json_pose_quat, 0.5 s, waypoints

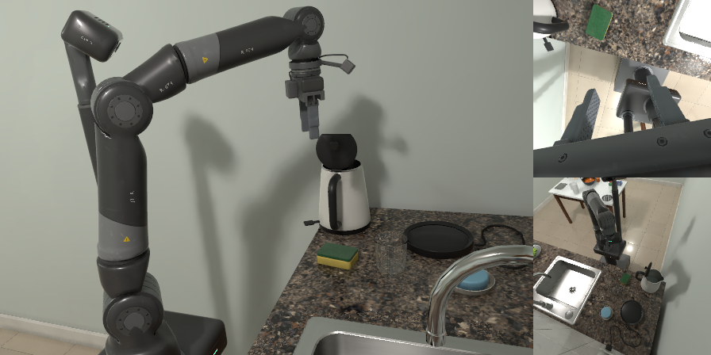R 374 313 387, 0 0 -100, 51 -86 0, 61. Camera 669 -656 657, -37 86 -35, 93 35 -10
{"arm": {"position": [0.374, 0.313, 0.387], "rotation": [0.002, 0.965, 0.262, 0.000], "gripper": 0.061}}

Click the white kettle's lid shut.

{"arm": {"position": [0.362, 0.402, 0.369], "rotation": [0.001, 0.833, 0.553, -0.005], "gripper": 0.046}}
